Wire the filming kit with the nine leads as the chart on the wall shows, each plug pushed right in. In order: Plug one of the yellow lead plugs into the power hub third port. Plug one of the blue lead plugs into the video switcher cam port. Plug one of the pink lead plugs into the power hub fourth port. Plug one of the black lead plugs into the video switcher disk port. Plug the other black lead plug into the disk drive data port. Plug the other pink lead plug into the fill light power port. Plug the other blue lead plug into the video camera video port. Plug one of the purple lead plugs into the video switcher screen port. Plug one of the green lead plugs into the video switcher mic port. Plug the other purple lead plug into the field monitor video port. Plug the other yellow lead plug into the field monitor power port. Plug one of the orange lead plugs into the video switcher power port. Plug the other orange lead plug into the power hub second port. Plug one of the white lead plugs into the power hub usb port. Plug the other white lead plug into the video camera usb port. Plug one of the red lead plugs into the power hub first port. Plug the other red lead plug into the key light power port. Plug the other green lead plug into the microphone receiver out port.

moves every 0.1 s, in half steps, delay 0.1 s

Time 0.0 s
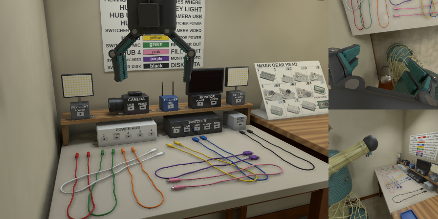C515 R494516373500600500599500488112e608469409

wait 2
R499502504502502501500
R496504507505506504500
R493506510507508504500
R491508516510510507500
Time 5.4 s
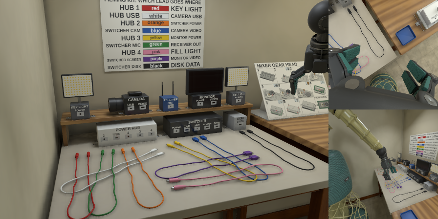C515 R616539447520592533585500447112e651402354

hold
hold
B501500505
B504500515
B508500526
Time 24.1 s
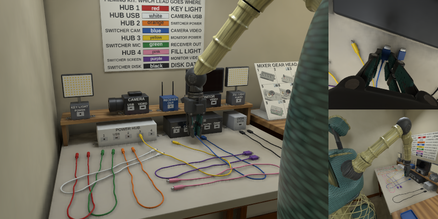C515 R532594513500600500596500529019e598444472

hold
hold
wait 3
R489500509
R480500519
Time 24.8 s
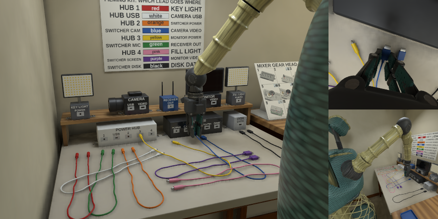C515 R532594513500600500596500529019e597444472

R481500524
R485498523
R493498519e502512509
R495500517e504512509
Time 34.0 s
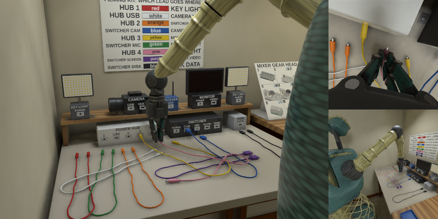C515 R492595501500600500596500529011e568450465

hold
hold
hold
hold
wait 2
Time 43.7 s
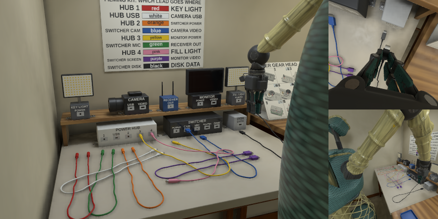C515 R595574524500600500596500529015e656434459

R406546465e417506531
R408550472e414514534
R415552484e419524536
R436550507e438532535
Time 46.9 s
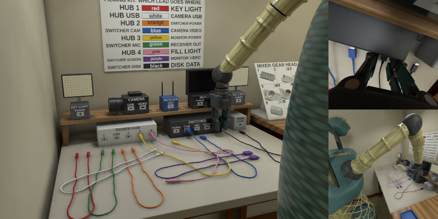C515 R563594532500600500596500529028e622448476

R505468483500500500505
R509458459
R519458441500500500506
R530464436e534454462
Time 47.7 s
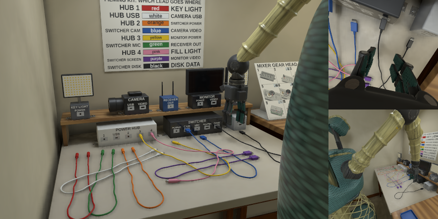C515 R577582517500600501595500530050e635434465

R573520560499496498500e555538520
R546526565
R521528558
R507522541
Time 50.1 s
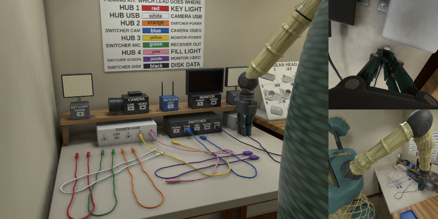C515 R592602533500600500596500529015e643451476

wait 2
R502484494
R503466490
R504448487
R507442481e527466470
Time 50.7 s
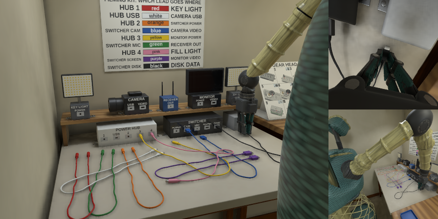C515 R592598532500600500596500529015e644448474

R519454476e533470470
R530474473e530476473
R528496481e523490486
R520510495
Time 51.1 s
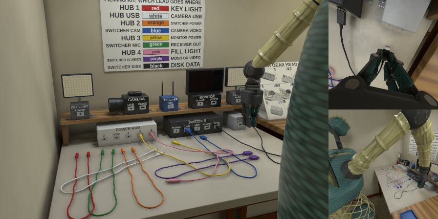C515 R596589527500600500596500529015e650442467

R506522516
R494528529
R492524527
R493514519
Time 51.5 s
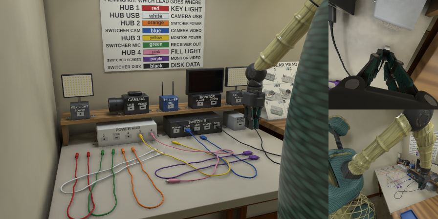C515 R598593530500600499596500529015e650445470

R495504509
hold
hold
hold
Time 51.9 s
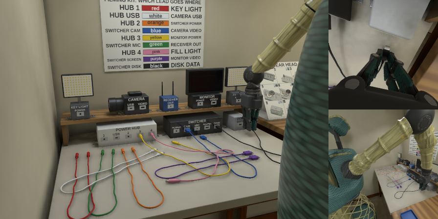C515 R597595533500600500596500529015e649447472

hold
hold
R489500509
R480500519
R481500524
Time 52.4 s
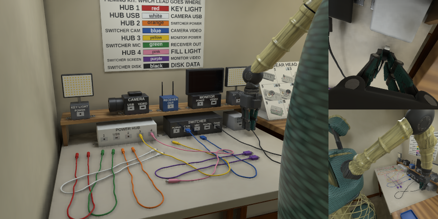C515 R596595534500600499596500529015e648448472

R487498523e497514510
R493498519e502514507
R493498519
R493500519
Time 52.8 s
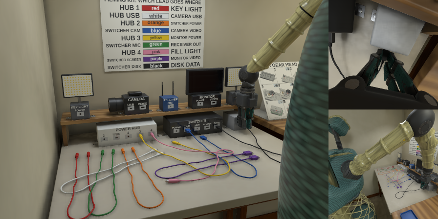C515 R594595538500600499596500529015e647450474

R492500521
R495500519
hold
hold
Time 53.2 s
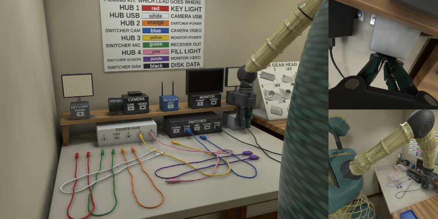C515 R593595540501600498596500529015e646452476

R498500508
R499500504504500501513
hold
R498500501
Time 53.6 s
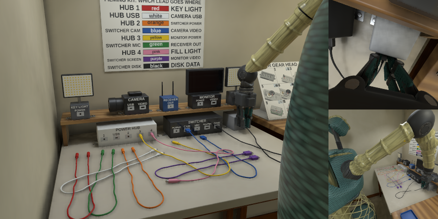C515 R593595541500600499596500529023e646452475

hold
R499496496
R502484492
R504470485500500500504
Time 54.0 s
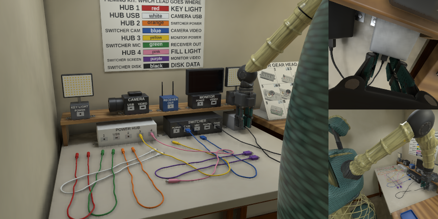C515 R593595540500600500596500529028e646451475

R510460463
R514458442500498500506e527456462
R510462422500496500500e525452457
R498470410500492500500e512450456
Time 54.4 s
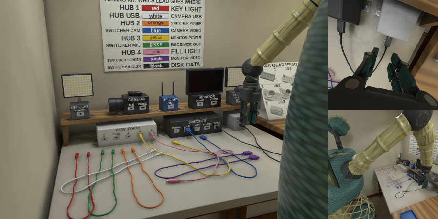C515 R595587531500600500595500530035e650444469

R470482406501480498500e491458466
R440490410501470498504
R423494412500464500500
R418496415500462500500e456480494
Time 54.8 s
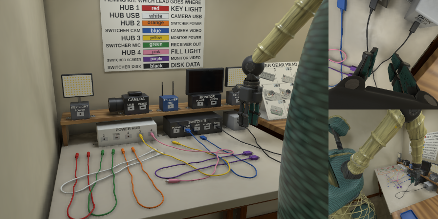C515 R586583511500600501589499546039e648434461

R418498415499462502500e455484498
R416498414499462502505e449486498
R414498414499462502500e445486497
R414498414499462502500e440488498
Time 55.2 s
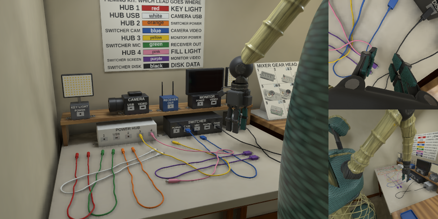C515 R568582492499600502572499569044e636429460

R417498412499462502503e438490497
R416496414499462502505e437492495
R416498414499462502500e435494496
R414498414499462502500e433496496
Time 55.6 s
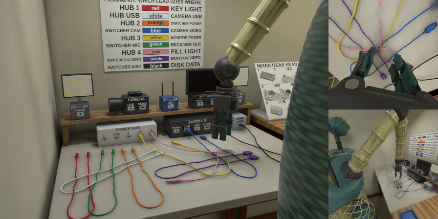C515 R550582474498600502549499587049e621426458

R414498415499462504500e431500495
R416500414499462504500e431502495
R418506415499462504500e425506493
R419514419499464504500e419512494
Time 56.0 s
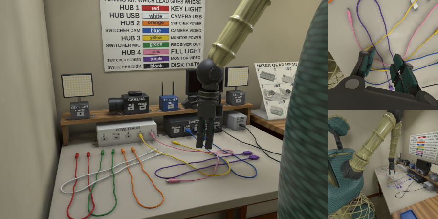C515 R531582455496600502522499597049e604425456

R424520425499466502500e418518496
R430522431499468502500
R442522442497474503500
R453518454497480503500
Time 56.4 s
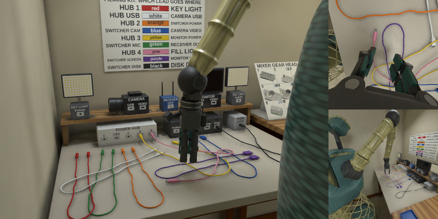C515 R516586439495600501497499600049e585427454

R467512468499486502500
R479508479499492502500
R490504491499496502500
hold
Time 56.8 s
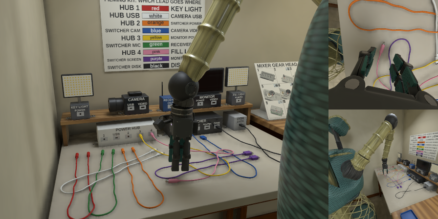C515 R510588433494600500489500599049e575430452

hold
hold
R502518492500502500471e482506497
R505538489
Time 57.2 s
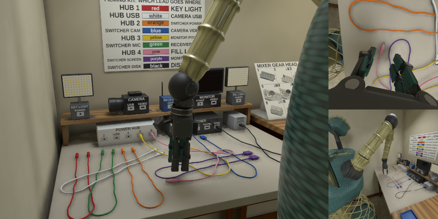C515 R509589433494600499488500599049e575430452

R505548491500502500500
R504546495
R503536497
R501524498
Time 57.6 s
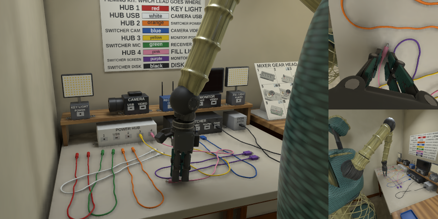C515 R510599431494600499490500599020e565433449

R500512500
hold
R500504500500500500490
R500504500500500500490
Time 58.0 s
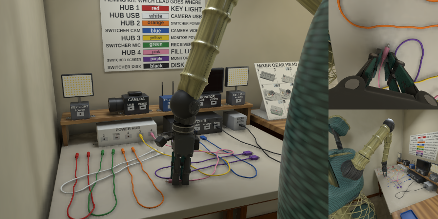C515 R510601431494600499489500599020e561434448

R500504500500500500492
R499502502499500502494
R500502500499500502494
R500502500502500501495
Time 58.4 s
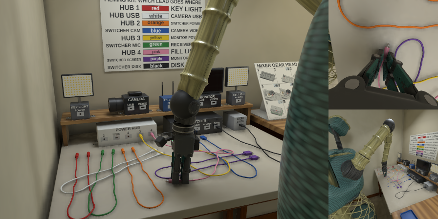C515 R511601431494600499490501599011e562434448

hold
hold
hold
hold
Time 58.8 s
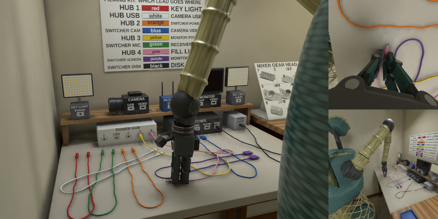C515 R511601431494600500489500599011e561434447

R500482500e526494511
R500456500e553484519
R500428500e578472520
R500408500
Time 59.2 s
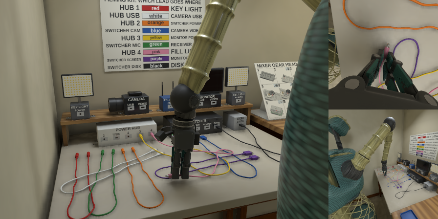C515 R510594431494600500490499599011e566432449

R502402501
R505406504498502499500
R519424520498510499500e592480511
R535446539498516499500e588486512
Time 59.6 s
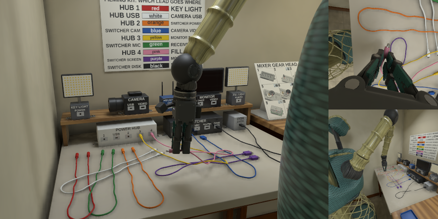C515 R511574432493600500491500600011e587424451

R555474563500524500500e585492514
R571492580501532498500
R577498588501534498500
R579498589501534498500e579498506
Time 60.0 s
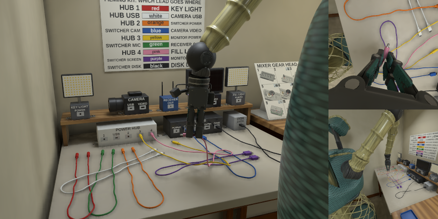C515 R525569447494600500512501599011e607422454

R579500587501534498500e578502503
R579500589502536499500e575502500
R579500589502536499500
R579498589501534498500
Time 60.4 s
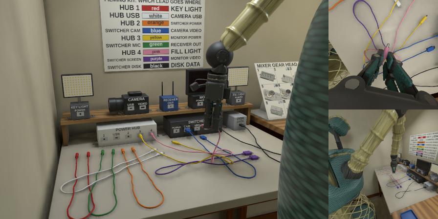C515 R540569464494600501534501594011e625423455

R579498589501534498500e563506497
R579500589502536499500e557508495
R578500591502536499500e553510496
R578498591501536496500e549510497
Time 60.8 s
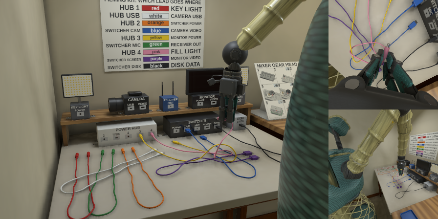C515 R558569483494600502557501582011e641425455

R579498589501534496500e542510497
R577500588502534499500e538512496
R579498589502536499500e536512498
R578498591501536498500e531514500
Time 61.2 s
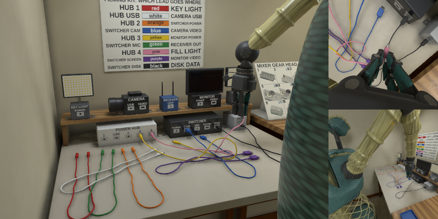C515 R575569502496600504577501564011e653429455

R578498591501534498500e526514503
R576500590502534499500e521516506
R562498588502530499500e513518514
R546498588501524498500e502524521
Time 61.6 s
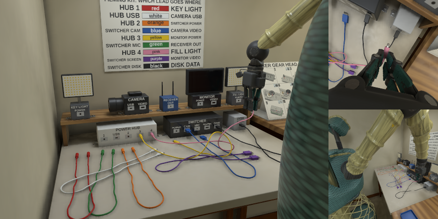C515 R594569524497600504592501539011e661433456

R523498581501516498500e490524526
R504498568502508499500e484522527
R495498548502504499500e483516522
R492498529e487512515
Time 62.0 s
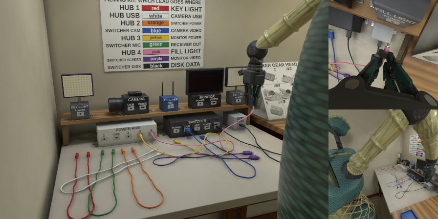C515 R599569541498600504596500529011e660439461

R494498513
R497498503
hold
hold
hold
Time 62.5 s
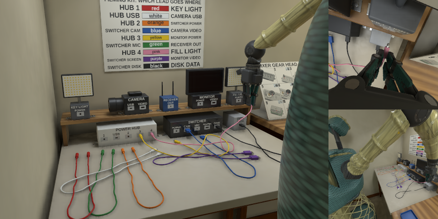C515 R598569544498600505596500529011e659441463

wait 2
R487498511
R478498521
R478500525
R487500523
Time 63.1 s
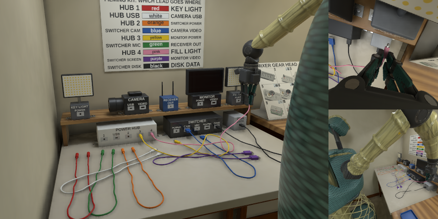C515 R595569546499600505596500529011e656441465

R492496521
R495498517
R493498519
R492498521e497510510
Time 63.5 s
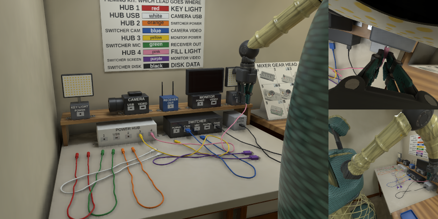C515 R594569550499600504596500529011e654444468

R493498519e500508506
R495498511
hold
hold
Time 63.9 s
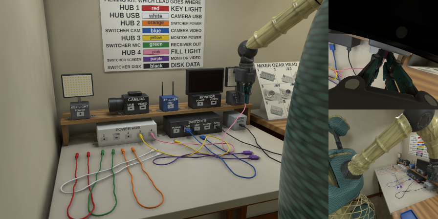C515 R593569552499600503596500529011e653445469

R496498507
R497498503504500501513
hold
hold
